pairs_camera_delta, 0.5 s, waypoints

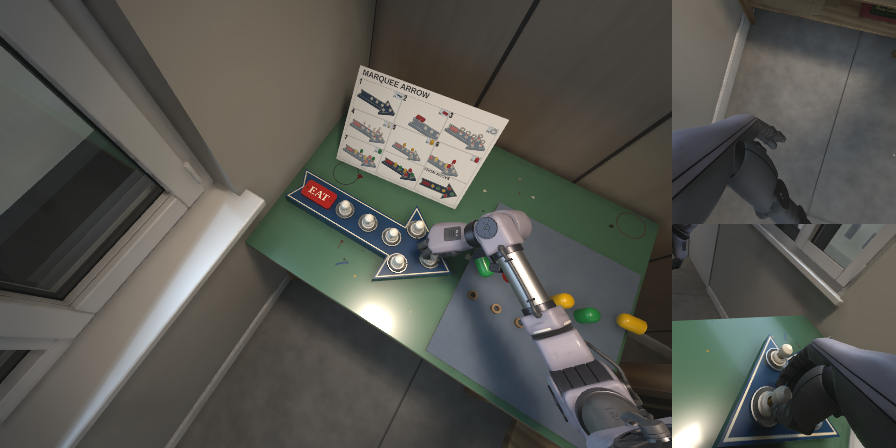R 266 84 867, 1 37 93, -100 -8 4, 18, tips 14 30 124, 22 63 125, 5 63 125, -11 40 63, -27 38 57. L -159 799 841, 30 90 30, 20 25 -95, 96, tips 15 12 123, 26 -105 124, 5 -106 125, -16 -106 122, -40 -102 103. Base. Camera 1733, 0 -36 -93

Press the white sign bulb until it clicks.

R: position x=-2 y=+0 z=-1 rotation rx=+0.5 ry=+20.9 rz=+54.3 grip=-15 thumb thumb_x=+2 thumb_y=+13 thumb_z=-4 index index_x=-1 index_y=-8 index_z=-3 middle middle_x=+0 middle_y=-7 middle_z=-3 ring ring_x=+0 ring_y=+1 ring_z=-5 little little_x=+0 little_y=+0 little_z=-3 | L: position x=+0 y=+0 z=+0 rotation rx=+0.0 ry=+0.0 rz=+0.2 thumb thumb_x=+0 thumb_y=+0 thumb_z=+0 index index_x=+0 index_y=+0 index_z=+0 middle middle_x=+0 middle_y=+0 middle_z=+0 | base forward=+0 left=+0 turn_left=+0.0
